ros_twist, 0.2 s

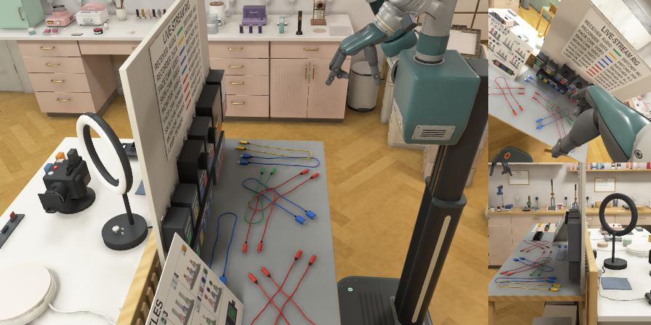R 271 157 516, 0 0 -100, 100 0 0, 81, tips 15 -12 123, 17 106 124, 4 62 110, -12 64 114, -26 78 109. Base. Camera 427 1151 972, 10 -81 -58, -99 -10 -3

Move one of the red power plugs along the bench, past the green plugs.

twist: {linear: {x: 0.000, y: 0.000, z: 0.000}, angular: {x: 0.00, y: 0.00, z: 0.00}}
gripper: {position: 0.071}
thumb: {thumb_x: 0.000, thumb_y: 0.000, thumb_z: 0.000}
index: {index_x: 0.000, index_y: 0.000, index_z: 0.000}
middle: {middle_x: -0.001, middle_y: -0.011, middle_z: -0.042}
ring: {ring_x: 0.001, ring_y: -0.008, ring_z: -0.092}
little: {little_x: 0.001, little_y: -0.053, little_z: -0.178}
cmd_vel: {linear: {x: 0.000, y: 0.000}, angular: {z: 0.00}}
